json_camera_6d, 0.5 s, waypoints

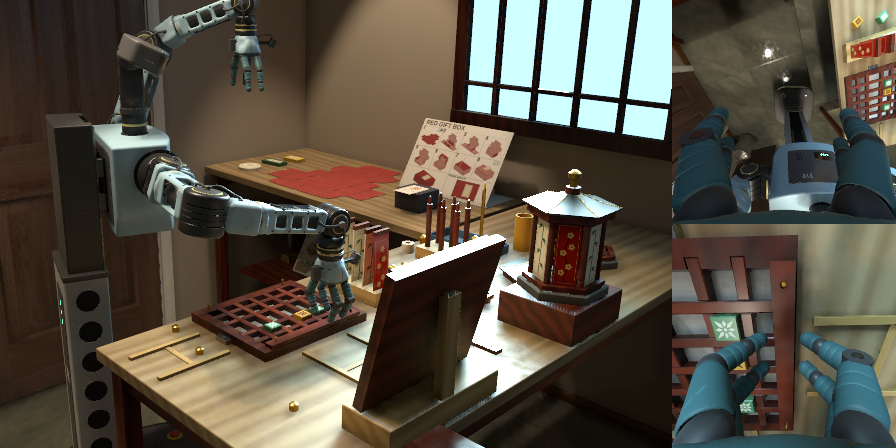R -16 202 1707, -2 95 31, 69 24 -69, 33, tips 18 -25 131, 19 25 131, -19 25 131, -19 -24 131. L -251 -395 2086, -2 95 30, 45 28 -85, 112, tips 19 66 131, 19 -66 131, -19 -66 131, -19 66 131. Base. Camera 765, 2 -95 -30
{"right": {"position": [-0.016, 0.202, 1.707], "rotation": [0.726, -0.197, 0.659, 0.687, 0.238, -0.687], "gripper": 0.033, "thumb": [0.018, -0.025, 0.131], "index": [0.019, 0.025, 0.131], "middle": [-0.019, 0.025, 0.131], "ring": [-0.019, -0.024, 0.131]}, "left": {"position": [-0.251, -0.395, 2.086], "rotation": [0.895, -0.120, 0.429, 0.445, 0.281, -0.850], "gripper": 0.112, "thumb": [0.019, 0.066, 0.131], "index": [0.019, -0.066, 0.131], "middle": [-0.019, -0.066, 0.131], "ring": [-0.019, 0.066, 0.131]}, "base": [0.000, 0.000, 0.000]}

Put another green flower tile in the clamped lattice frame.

{"right": {"position": [-0.039, 0.162, 1.740], "rotation": [0.727, -0.192, 0.659, 0.686, 0.239, -0.687], "gripper": 0.033, "thumb": [0.018, -0.024, 0.131], "index": [0.019, 0.024, 0.131], "middle": [-0.019, 0.024, 0.131], "ring": [-0.019, -0.024, 0.131]}, "left": {"position": [-0.251, -0.395, 2.086], "rotation": [0.895, -0.120, 0.429, 0.445, 0.280, -0.851], "gripper": 0.112, "thumb": [0.019, 0.066, 0.131], "index": [0.019, -0.066, 0.131], "middle": [-0.019, -0.066, 0.131], "ring": [-0.019, 0.066, 0.131]}, "base": [0.000, 0.000, 0.000]}
